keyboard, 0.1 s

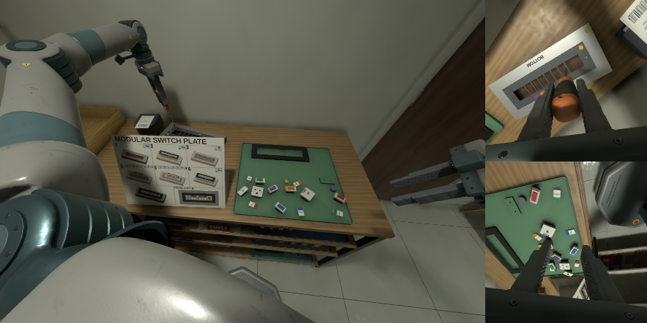R 410 388 220, -38 90 20, -45 0 -89, 46. L -375 420 724, 6 100 -3, -73 7 68, 33. Base. Head 27 50. Camera 671, 0 77 64, 100 0 0

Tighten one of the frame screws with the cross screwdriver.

L> a3 f11 w1 q1 x10
